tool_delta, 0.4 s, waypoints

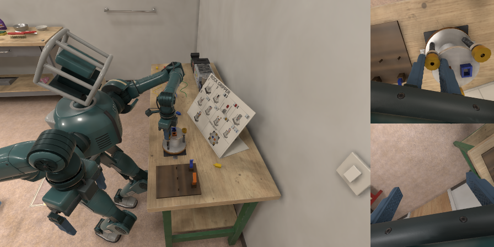R -230 488 237, 0 100 0, 29 0 96, 110. L -65 681 689, -1 100 0, 27 0 96, 25. Base. Camera 820, 2 66 75, 100 -3 0

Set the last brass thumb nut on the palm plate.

R500500500 L500500500501500606489
